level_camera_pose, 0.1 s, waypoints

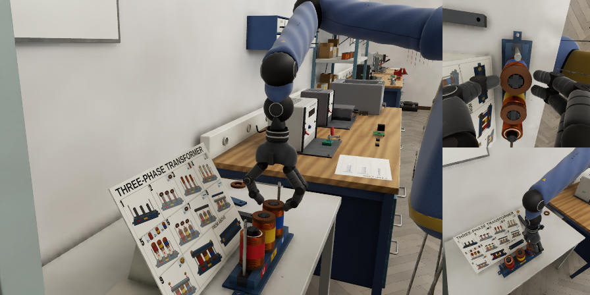R 149 426 1008, 0 100 -1, 91 0 -41, 56, tips 0 -40 165, 15 39 167, -15 39 167. Base. Camera 551, 0 26 97, 100 -1 0
R537606502500600499591500459056t500500500i500500500m500500500 B500500500

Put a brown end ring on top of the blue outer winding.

R537602502500600500591500459057t500499501m500499499
